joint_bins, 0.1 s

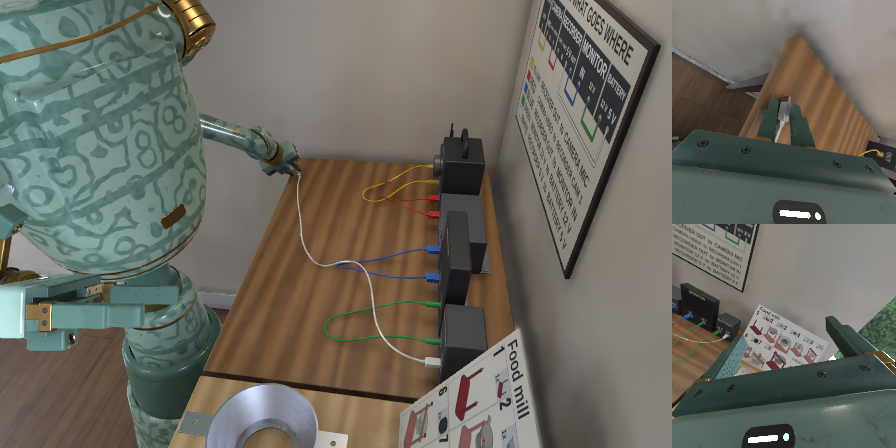R joints -14 42 20 140 -128 44 -57, 417 -272 1277, 87 49 -9, 44 -65 62, 110. L joints -48 6 32 106 0 -53 140, 36 569 867, 9 65 -76, 72 48 50, 18. Torso joints 504. Base. Camera 744 -469 1632, -38 69 -62, 89 46 -3

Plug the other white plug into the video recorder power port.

129 128 127 128 127 128 129 255 129 128 128 126 127 129 128 41 128 128 128 128
